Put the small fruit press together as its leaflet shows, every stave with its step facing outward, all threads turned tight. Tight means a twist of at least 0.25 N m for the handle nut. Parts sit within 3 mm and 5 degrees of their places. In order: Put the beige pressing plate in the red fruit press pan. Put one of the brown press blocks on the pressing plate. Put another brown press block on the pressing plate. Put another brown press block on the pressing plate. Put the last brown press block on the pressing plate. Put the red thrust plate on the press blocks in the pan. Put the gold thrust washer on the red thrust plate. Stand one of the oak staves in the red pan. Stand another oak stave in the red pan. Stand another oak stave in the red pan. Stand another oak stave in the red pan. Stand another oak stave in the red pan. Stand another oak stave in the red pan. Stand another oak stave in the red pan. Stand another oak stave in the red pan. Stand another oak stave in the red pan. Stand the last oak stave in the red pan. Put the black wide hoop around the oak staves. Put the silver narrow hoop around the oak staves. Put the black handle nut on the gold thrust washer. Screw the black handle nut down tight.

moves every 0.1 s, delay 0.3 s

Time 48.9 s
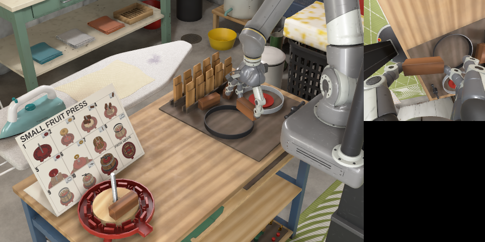C538 R560764619500600501459500591095t500437676i530599675m500556678r470599675e602612590

R450494467500515501500e477504493
R451493467500515500500
R450493465499515500500
R450493466500515501500
R451493466500515501500
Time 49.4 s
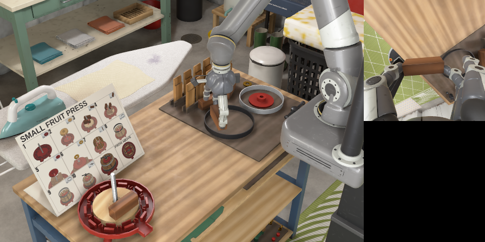C538 R529760599500600501491499600095t500437676i530599675m500556678r470599675e588613584

R451493466500515501500
R450493466500515501500
R450493466500515501500e472515489
R450493466500515501500
R451493467500515501500
